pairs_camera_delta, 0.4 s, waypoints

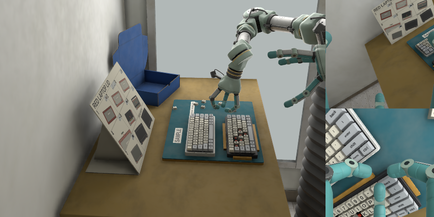R 239 3 1680, -23 86 45, 94 7 33, 26, tips 0 -21 132, 18 10 133, -18 10 133. L 315 -93 1100, -88 23 42, 28 -47 84, 142, tips 0 82 147, 71 -41 147, -71 -41 147. Camera 802, -2 -90 -43

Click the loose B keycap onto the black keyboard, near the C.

R: position x=-50 y=-24 z=+99 rotation rx=-1.3 ry=+12.3 rz=-3.8 grip=-1 index index_x=+0 index_y=+0 index_z=+1 middle middle_x=+0 middle_y=+0 middle_z=+0 | L: position x=+0 y=+1 z=-1
